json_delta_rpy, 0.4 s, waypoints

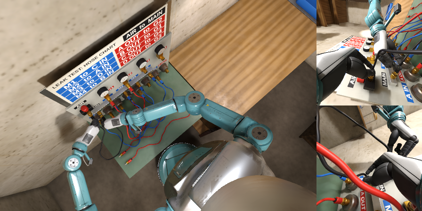R 554 207 1042, 54 25 -81, 23 88 42, 1, tips 14 34 125, 16 58 125, 6 42 71. L 567 242 1137, 66 -34 -67, 0 89 -46, 0, tips 15 -39 124, 17 -56 126, 7 -45 63. Base. Camera 236 106 2104, 19 -16 -97, -64 -77 0

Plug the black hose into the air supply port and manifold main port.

{"right": {"position": {"x": 3.0, "y": 0.4, "z": -2.6}, "rotation": {"roll": -0.7, "pitch": -11.8, "yaw": 6.1}, "grip": 0.12, "thumb": {"thumb_x": 2.3, "thumb_y": -6.0, "thumb_z": -0.2}, "index": {"index_x": -0.6, "index_y": 7.7, "index_z": 1.1}, "middle": {"middle_x": 0.0, "middle_y": 1.3, "middle_z": 3.3}}, "left": {"position": {"x": 23.0, "y": 6.8, "z": -3.5}, "rotation": {"roll": 0.3, "pitch": -0.9, "yaw": 1.3}, "thumb": {"thumb_x": 4.0, "thumb_y": -35.4, "thumb_z": -18.8}, "index": {"index_x": 5.8, "index_y": 36.2, "index_z": -21.1}, "middle": {"middle_x": 0.0, "middle_y": 0.0, "middle_z": 0.1}}}
